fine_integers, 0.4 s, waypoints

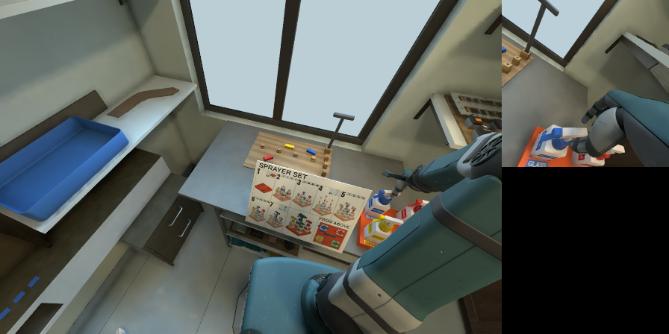R 474 -285 214, -3 -4 -100, 85 -53 0, 20, tips 15 23 125, 16 71 125, 7 44 74. Base. Camera 14 187 825, 60 11 -79, 19 -98 0
47400,-28460,21449,27294,15063,-667,1967,1537,2257,12480,1551,7084,12539,665,4364,7408,0,0,0

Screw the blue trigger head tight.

47446,-28514,19982,27431,14921,-559,1998,1555,2258,12486,1546,7061,12539,663,4423,7352,1,0,3
